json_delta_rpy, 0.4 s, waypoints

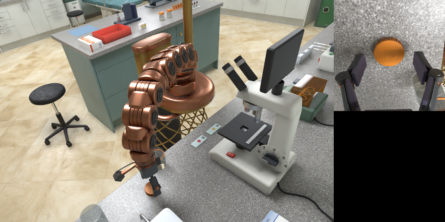R 429 -541 36, 0 1 -100, -98 18 0, 76. Camera 857 -768 717, -62 49 -61, 68 73 -10

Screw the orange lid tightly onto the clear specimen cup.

{"arm": {"position": {"x": -0.6, "y": -0.1, "z": -18.2}, "rotation": {"roll": -0.3, "pitch": -0.2, "yaw": -0.1}}}
